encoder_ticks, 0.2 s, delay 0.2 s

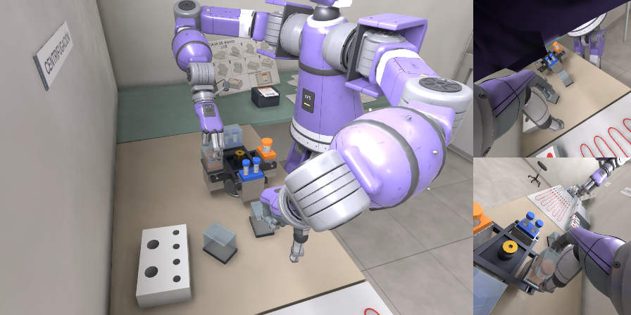R joints 111 46 -119 123 77 -31 2, 375 -49 176, 11 -2 -99, 23 97 1, 69, tips 14 1 124, 24 85 126, 6 85 125, -11 43 56. L joints 100 52 -90 50 124 -103 -108, 467 370 251, 0 0 -100, 34 94 0, 61, tips 15 -9 124, 24 -84 125, 6 -84 126, -10 -40 66. Torso joints 526. Base. Camera 733 610 657, -46 -68 -56, -83 56 0
3315,2577,696,3444,2919,1695,2072,69,14,1,124,24,85,126,6,85,125,-11,43,56,3188,2644,1027,2620,3464,877,816,61,15,-9,124,24,-84,125,6,-84,126,-10,-40,66,526,0,0,2048

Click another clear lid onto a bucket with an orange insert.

3344,2566,724,3450,2939,1663,2120,84,15,-7,124,24,96,126,6,96,125,-11,42,61,3187,2643,1027,2617,3464,877,814,61,15,-8,124,24,-85,125,6,-84,126,-10,-41,65,526,0,0,2048
